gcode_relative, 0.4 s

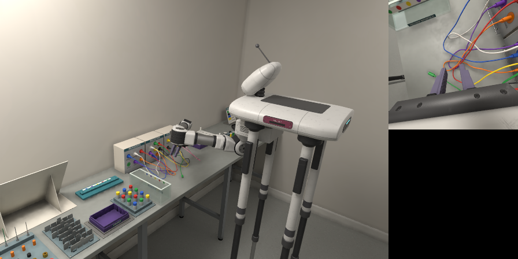R 709 39 130, 6 51 -86, 99 -11 0, 29. Base. Camera -394 1360 966, 54 -76 -35, -80 -60 6

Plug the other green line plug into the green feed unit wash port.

G91 G1 X-67.5 Y16.1 Z-23.5 A-6.6 B-0.2 C37.9 S29.0
